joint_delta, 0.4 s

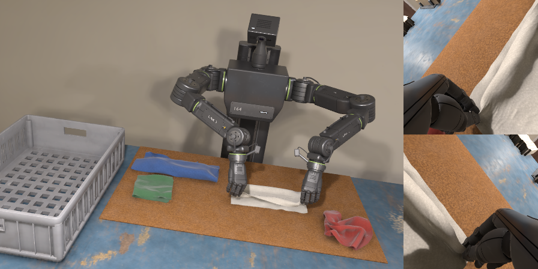R joints 97 17 -110 78 79 -57 53, 605 -28 29, -18 -6 -98, 95 24 -19, 0, tips 11 39 105, 18 43 106, 2 40 107, -11 38 103, -23 40 92. L joints 100 45 -115 92 81 -51 38, 584 211 29, -19 5 -98, -95 24 20, 0, tips 12 -39 104, 17 -48 106, 3 -45 105, -11 -40 102, -23 -41 92. Torso joints 619. Base. Camera 1856 -92 807, -91 -6 -41, -11 99 10

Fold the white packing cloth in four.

R496530473580335551658500t505521490i498484493m502493496r500500500 L488540482571326577652500t503481491i500513495m501506497r500500500l500500501
